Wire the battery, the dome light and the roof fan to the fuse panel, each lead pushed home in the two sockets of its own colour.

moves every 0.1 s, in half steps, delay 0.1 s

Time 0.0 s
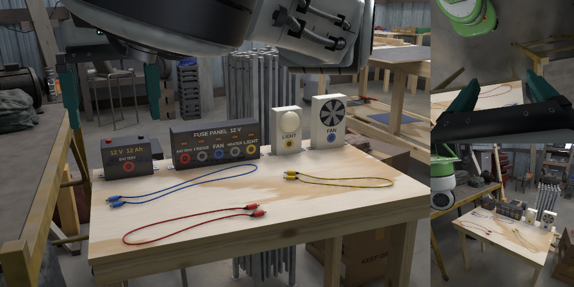C519 R460536379500600500403500474094e490493304

hold
B501495500
B505482500
B508468500
B510460500
B510461500
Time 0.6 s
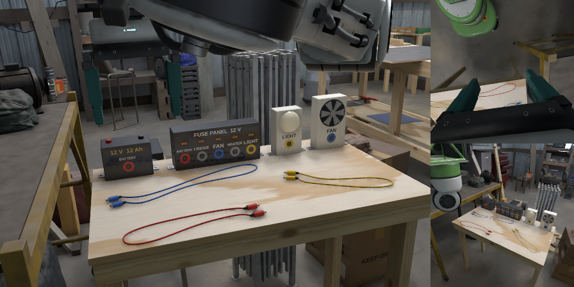C519 R472536386500600500403500474094e501493310

B507471500
B503486500
hold
hold
hold
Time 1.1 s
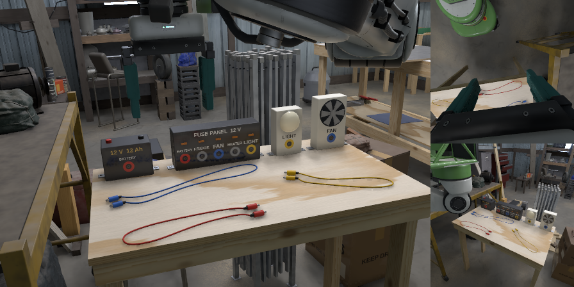C519 R478536389500600500403500474094e508493314

hold
hold
R486516522502502501460
R472534550504506501460
R464552577511512502460e429536539
R465562594516518503460e425548543
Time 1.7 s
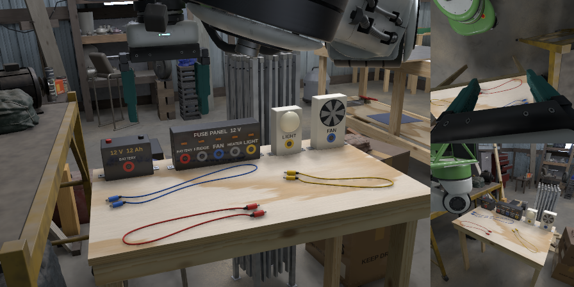C519 R474541397500600503403500477087e499497319

R474568605519522503460e427556547
R487568609519522503460
R504568610519522503464
R518568609521522503500
R533564608521522500500e454568555
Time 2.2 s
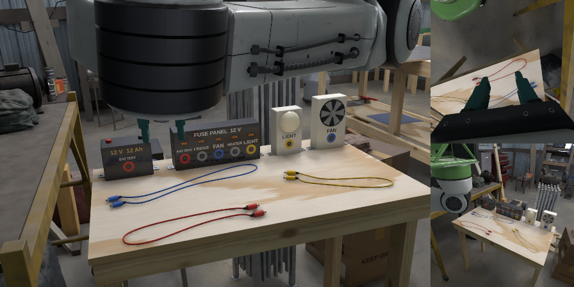C519 R471560425500598519400500496042e480514334

R545560606521522500500e459562562
R555558601520522499500
R560554592517520499500
R554542574513514501500
R542530553508506499500
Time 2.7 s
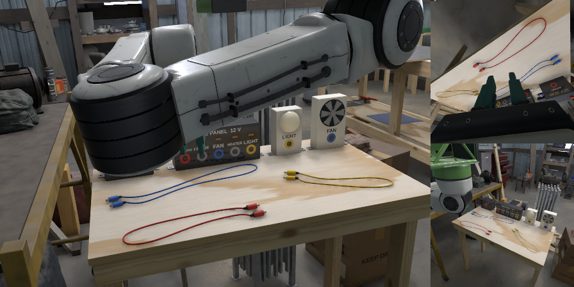C519 R484575452506594535401500516028e471530351

R523514528
R508504509
hold
hold
hold
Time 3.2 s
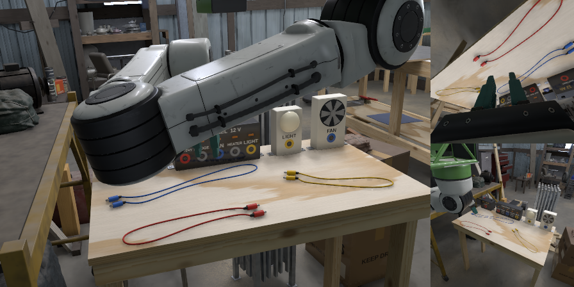C519 R488578457506593537401500517028e469532354

R508518507500510500500
R517538515503522500500
R528550522504536498500
R537554527507550498500e498530530
R546554538508562497500
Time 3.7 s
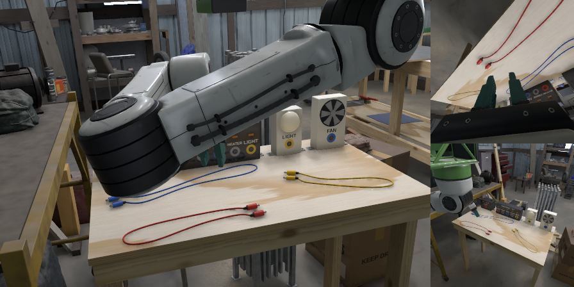C519 R493588461517591537409500542028e469539359

R555552543507566495500
R560552544507568492500
R557552542507568492500
R546552532505562494500
R536552523504552495500
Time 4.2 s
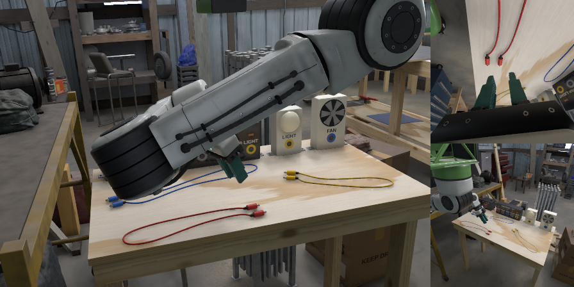C519 R506601472540588526445501584028e467547374

R521548513504536495500
R510542506503520497500
R503524503500508500500
hold
hold
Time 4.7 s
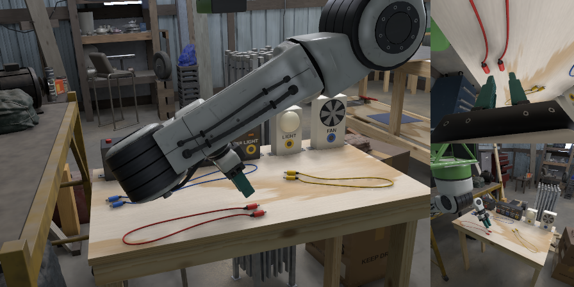C519 R510611474547587517466500594028e468553384

hold
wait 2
R509530502500502500500e505508507
R517558505e511522515
R514558505
R506538502
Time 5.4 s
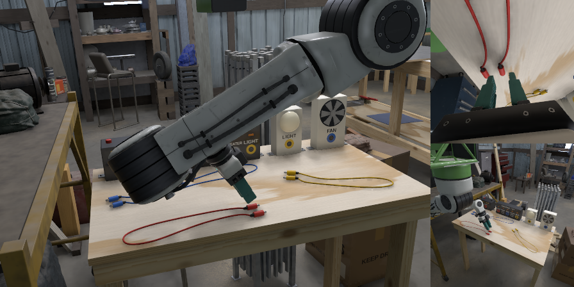C519 R512617475547587516467500594028e469555385

R500518500500500503500
hold
hold
R500500500500500500472
hold
hold
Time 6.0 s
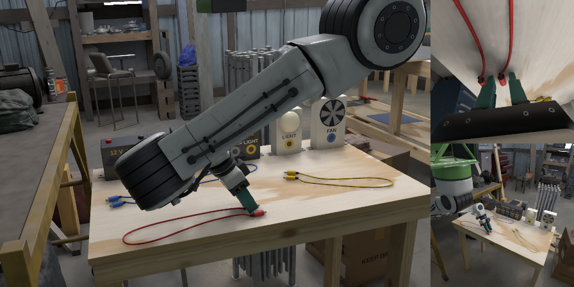C519 R513623475546587516467500594028e470558386

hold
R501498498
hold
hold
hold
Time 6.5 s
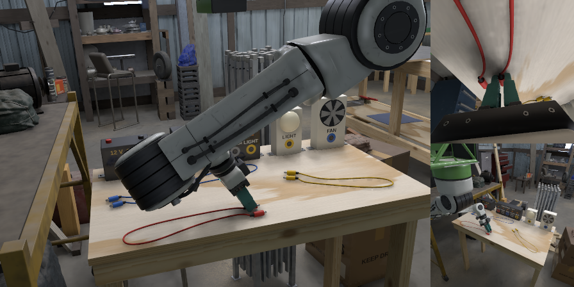C519 R513623475546587516467500594012e470558386

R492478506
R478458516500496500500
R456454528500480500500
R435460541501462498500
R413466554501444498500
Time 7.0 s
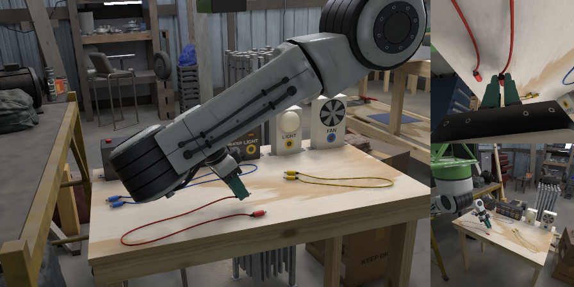C519 R504614481544587523454500589014e468554386

R398474565500432500500e493486502
R391482567500428500500e491486511
R388486567502426501500e493488517
R385490567502426501500e493490526
R384492566502426501500e492488536
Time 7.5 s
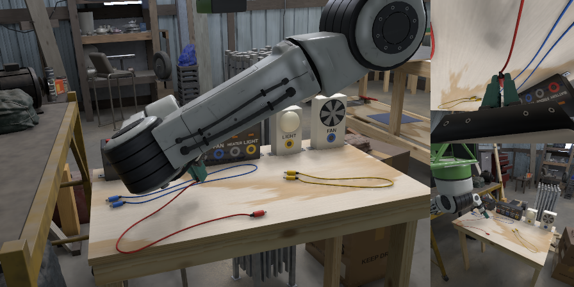C519 R478609496524587543412500548012e467552388

R384496563502426501500e491486543
R386496563502426501500e492482554
R398500559502434501500
R410502554500446503500
R431504543500464503500
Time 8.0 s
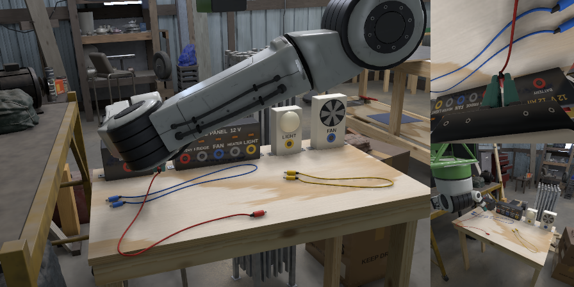C519 R448609513494587550401501486012e465548401

R450504533499482502500
R473504519
R492500506502498501500
hold
hold
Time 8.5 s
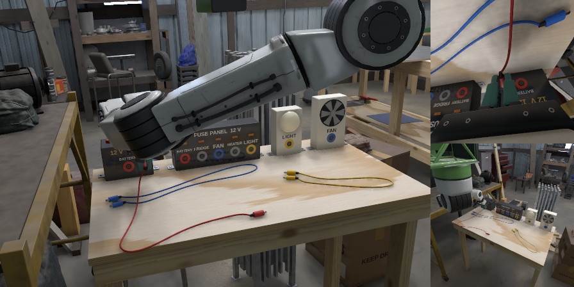C519 R439609518487586549404500474012e466547410

R509510492493500499500
R518522486487500497500
R517532483473500492500
R512538484461500490500
R508534488463500491500
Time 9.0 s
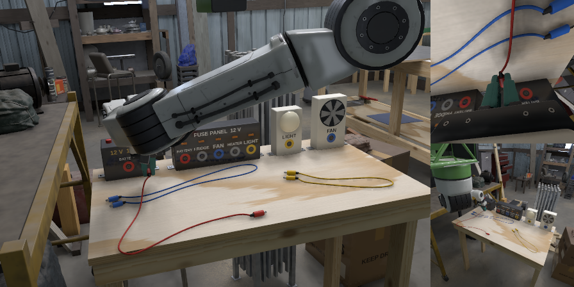C519 R442616515492594532404500474012e466545418

R505530491471500493500
R502524494484500497500e508492539
R501520498494500498516
R500512497
hold
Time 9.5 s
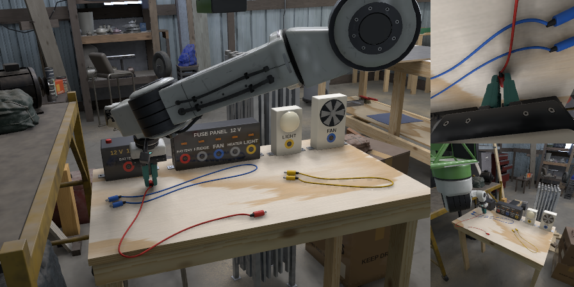C519 R443622514495598518404500474012e469544426

R500500500
hold
hold
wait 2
R501482498503500503500
R501464498507500504500
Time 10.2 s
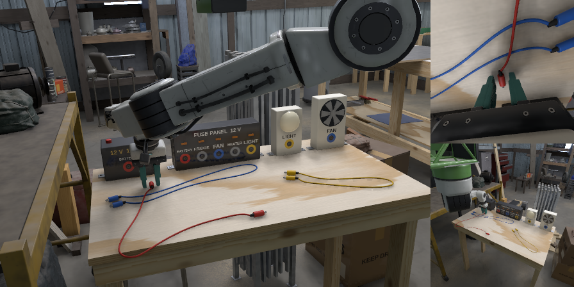C519 R443622514495598519404500474028e469544427

R498458499523500507500
R498462499537500509500
R501470490540500509500
R505478488533500508500e496524419
R505488491519500506500e498512453
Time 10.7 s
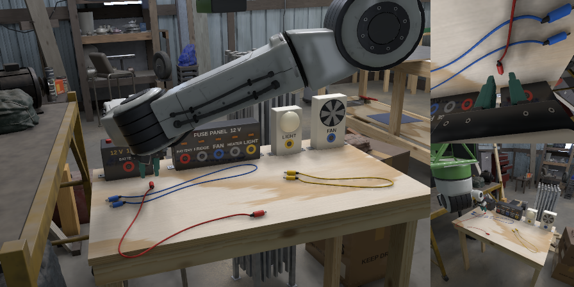C519 R443612513488589543404500473028e465547405

Re500504484
R500500500
hold
R499504502
R499528507500502500500
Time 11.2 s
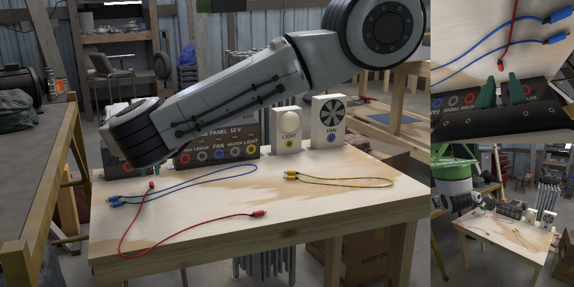C519 R443612512486587548404500473028e465548403

R499552513500504500500
R499554510
R499536504
R500518500
R500506500500500500500
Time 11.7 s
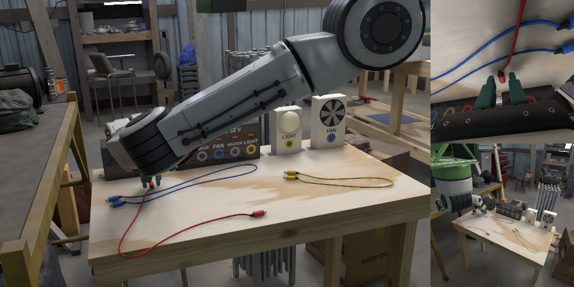C519 R443622514487587548403500475028e468553407

hold
R500498500500500500472
hold
hold
hold
hold
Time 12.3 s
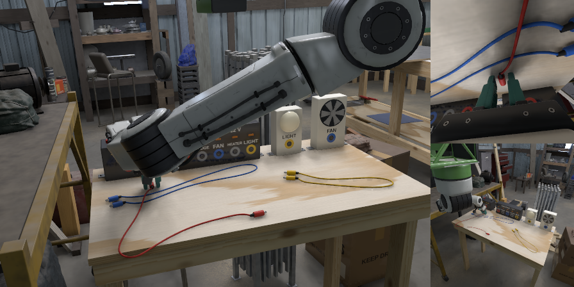C519 R443623514487587548403500475016e468554407

hold
hold
hold
R500478500e491484498
R496454505e486472498
R488434516500498500500e484464510
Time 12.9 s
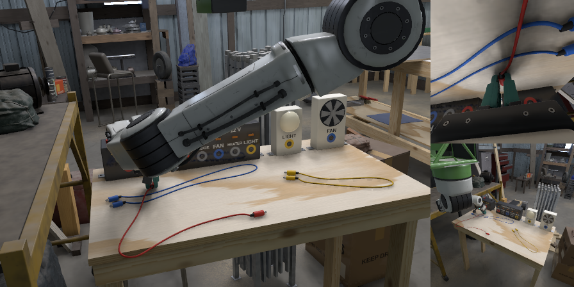C519 R443619514487587548403500475013e467551407

R482432530503498500500e486464525
R478456537
R478488537
R489502525
hold
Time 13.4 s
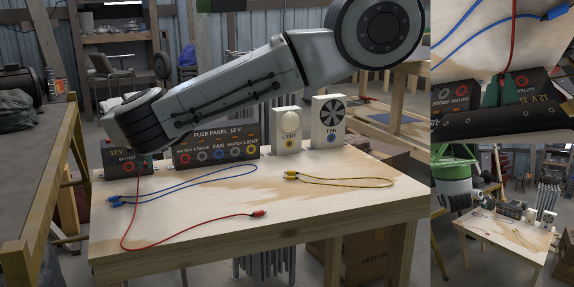C519 R438609522487586549403500474013e466546415

hold
R498500499
hold
R497500500500498500500
R479506497
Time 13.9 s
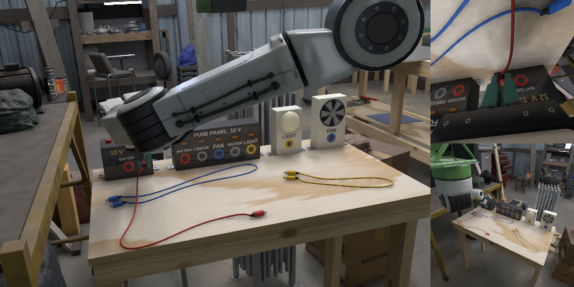C519 R438609523487586549403500474013e466546415

R456514496497498500500
R448524499
R451526507497498500500
R466516515498496499500
R483504522
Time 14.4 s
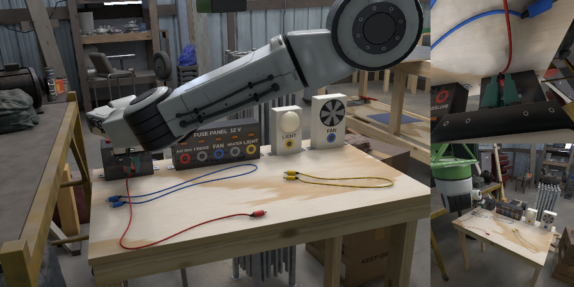C519 R427614523487587547404500473013e468547421

R493500523
R496498520
R495496517502500501500
R494496519503500503500
R494494522506500502500
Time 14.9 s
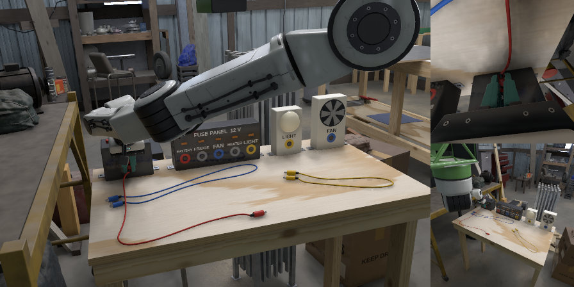C519 R425615528487587547404500472013e471546430

R493494523
R494494519
hold
hold
hold
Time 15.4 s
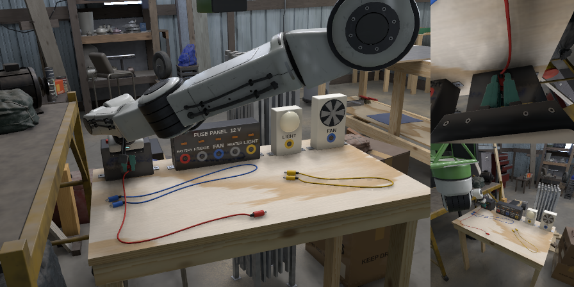C519 R424614529487588546404501472013e472545432

R498496511
R499498504505498504500
R500498500
R501500498502500501500
R501500498
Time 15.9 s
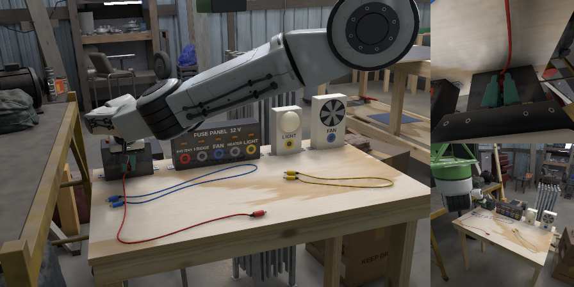C519 R424614529486587547404499472013e471546431

hold
hold
hold
R501500498498500499516
hold
hold
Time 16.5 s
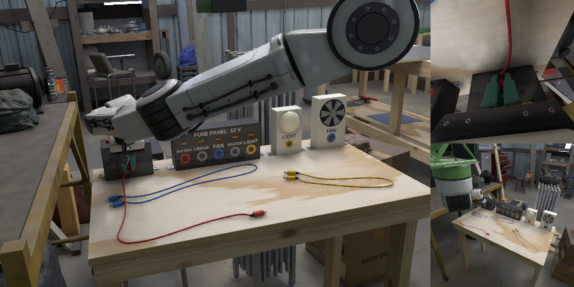C519 R424614529486587547404500472013e471546431

hold
hold
hold
hold
hold
R503482487
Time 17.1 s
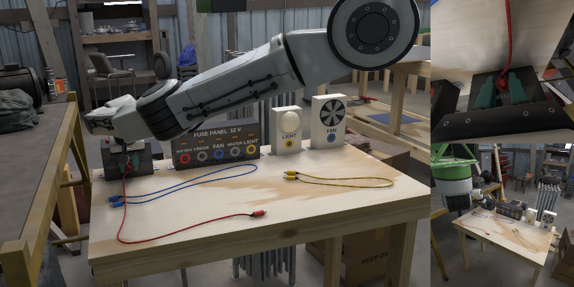C519 R424615529486587547404500472029e471546431

R511464472e474484445
R531456453500506500500
R557462438500518500500
R579472434500534500500
R595484437501548498500e491516413
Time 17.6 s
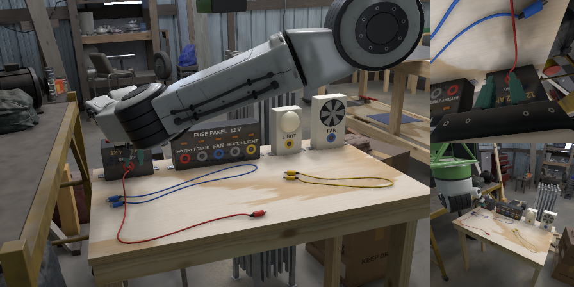C519 R433606518489587548402499480029e465544415

R604494439500556497500
R609498436498558499500
R612502436500560500500
R611504435501560498500e509518444
R609506433500560497500
